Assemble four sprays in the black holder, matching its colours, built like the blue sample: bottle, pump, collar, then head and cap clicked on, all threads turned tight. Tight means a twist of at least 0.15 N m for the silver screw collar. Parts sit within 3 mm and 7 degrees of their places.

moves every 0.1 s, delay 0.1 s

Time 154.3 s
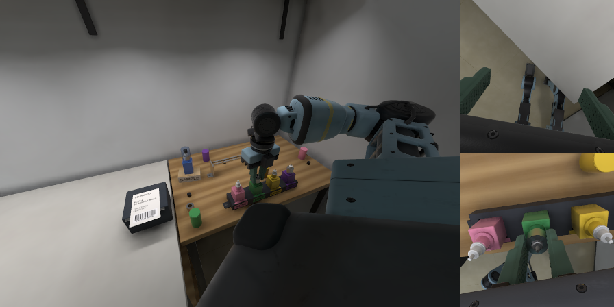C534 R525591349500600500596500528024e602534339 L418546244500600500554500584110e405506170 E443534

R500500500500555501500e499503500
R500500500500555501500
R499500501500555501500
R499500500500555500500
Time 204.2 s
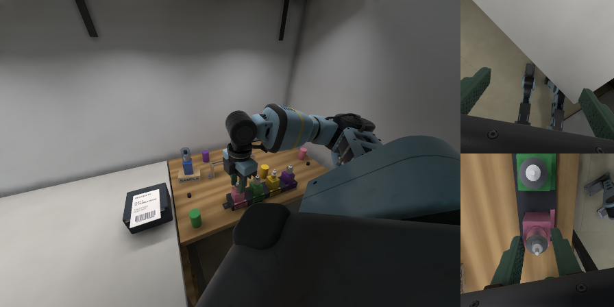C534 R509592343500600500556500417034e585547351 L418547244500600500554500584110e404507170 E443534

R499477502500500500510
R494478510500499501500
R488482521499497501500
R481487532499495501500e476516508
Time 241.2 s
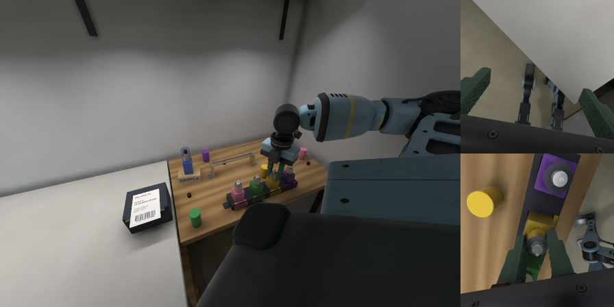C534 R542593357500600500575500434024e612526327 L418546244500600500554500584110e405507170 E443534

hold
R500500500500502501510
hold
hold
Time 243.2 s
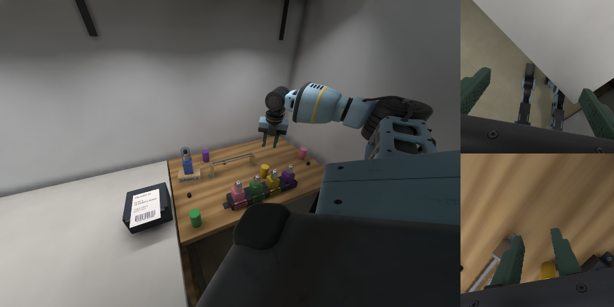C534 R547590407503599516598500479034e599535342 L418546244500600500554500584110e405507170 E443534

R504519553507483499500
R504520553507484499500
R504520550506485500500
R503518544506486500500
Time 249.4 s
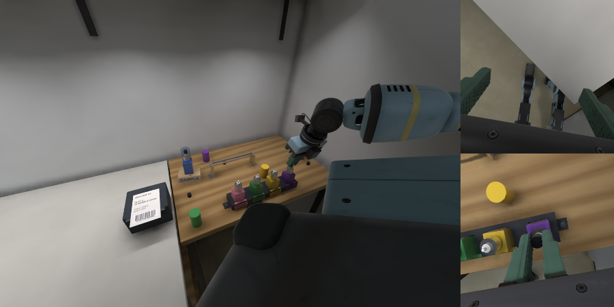C534 R559585364489595528592500539014e623516301 L418546244500600500554500584110e405507170 E443534

hold
hold
R500502500
R500500500499500500512
hold
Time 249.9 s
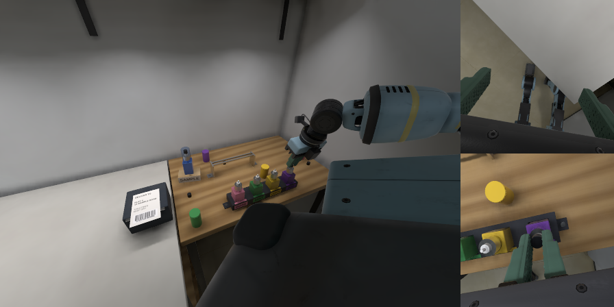C534 R559585364489596527592500539021e623516301 L418546244500600500554500584110e405507170 E443534

hold
hold
R500499500
R500494500
R501488501
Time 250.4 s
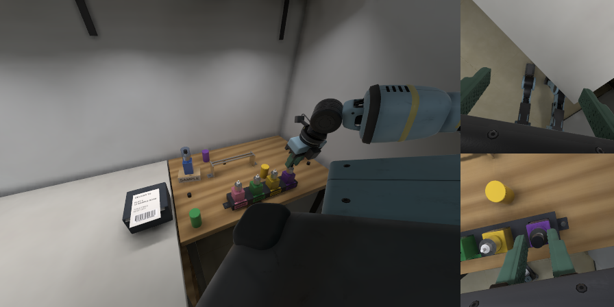C534 R559584364489596527592500539026e623516301 L418546244500600500554500584110e405507170 E443534

R505482504499502500500
R510481508498505499508
R516487514497509499500
R521495519495513499500
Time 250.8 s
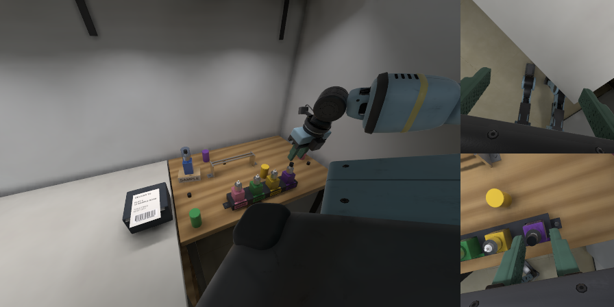C534 R563577367491596525595500532034e623514300 L418546244500600500554500584110e405507170 E443534

R525503522494515499500e496500512
R527509524494516498500e496502515
R528514525494517499500
R528518525494517499500
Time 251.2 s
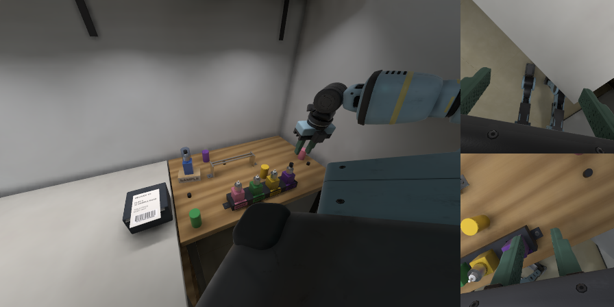C534 R574581377498598517600501509034e621514306 L418547244500600500554500584110e404507170 E443534

R528520525494517500500
R527522525494517500500
R527524525494516500500
R527526524494516501500
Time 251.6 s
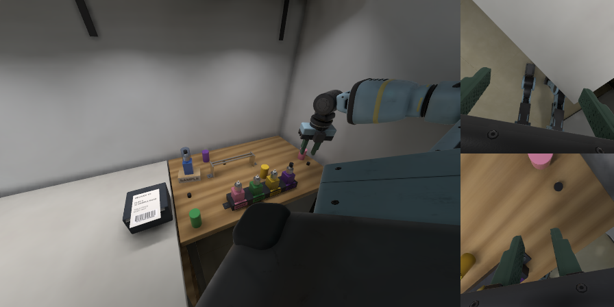C534 R586591388501600508599500483034e617517316 L418547244500600500554500584110e405507170 E443534

R524526522495515501500
R521525519496513501500
R514521513497509501500
R507514507499505500500
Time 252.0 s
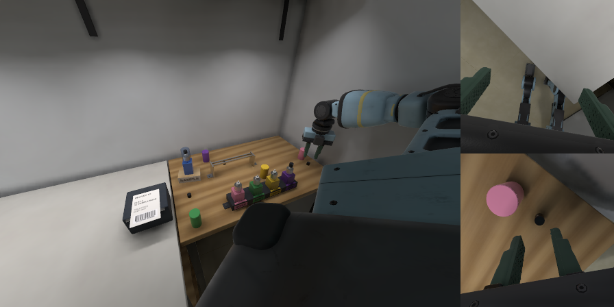C534 R595601396500600500594501465034e613523324 L418547244500600500554500584110e404507170 E443534

R503507503
hold
R500500500500500500500
hold
hold
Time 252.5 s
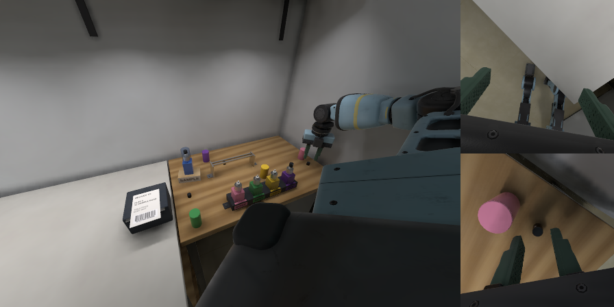C534 R596603397500600500593500463034e613524325 L418547244500600500554500584110e405507170 E443534

R500503500
R500507500
R500512500
R500516500
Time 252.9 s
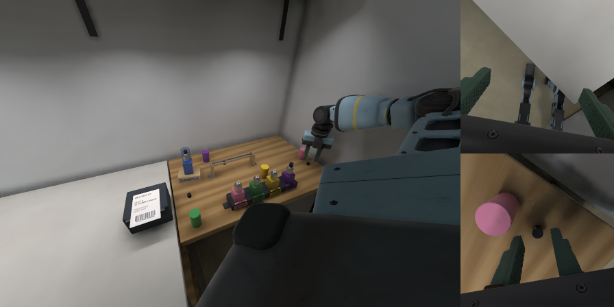C534 R596606397500600500593500463034e613525326 L418547244500600500554500584110e405507170 E443534

R500515500
R500512500
R500507500
R500504500
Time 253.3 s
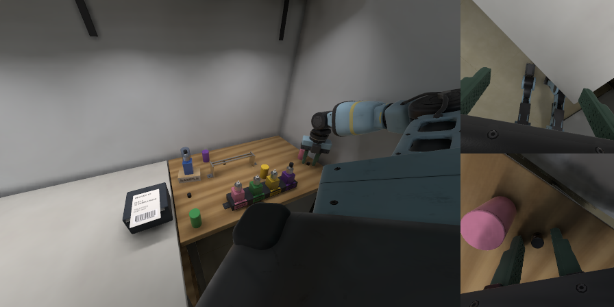C534 R596611397500600500593500463034e612526327 L418547244500600500554500584110e405507170 E443534

hold
hold
R500500500500500500466
hold
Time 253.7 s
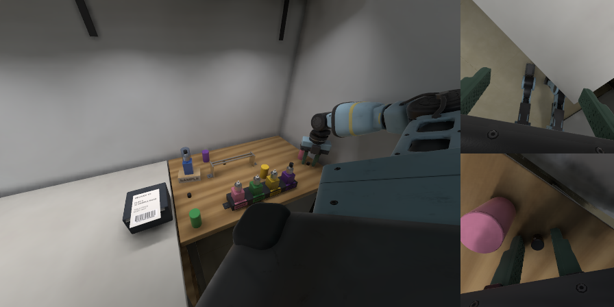C534 R596612397500600500593500463030e612526327 L418547244500600500554500584110e405507170 E443534

hold
hold
hold
hold
R498494499e502501498
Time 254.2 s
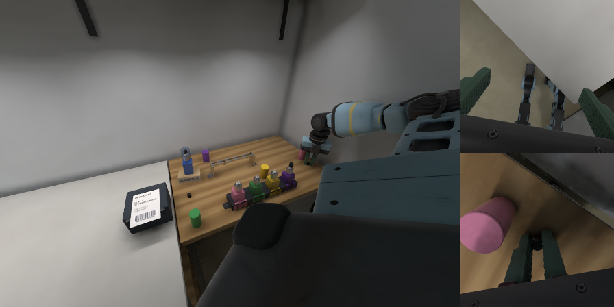C534 R596612397500600500593500463014e612526327 L418547244500600500554500584110e405507170 E443534

R494487498500498500500e503499496
R485478496500495500500
R475472492500492500500
R466469488499489500500
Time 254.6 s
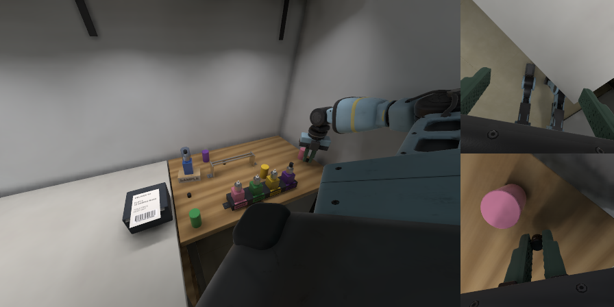C534 R589603395500600501595500469014e613524325 L418546244500600500554500584110e405507170 E443534

R461469485499486500500
R459471482500485500500
R459473479500485500500
R460474475500484500500e501498498
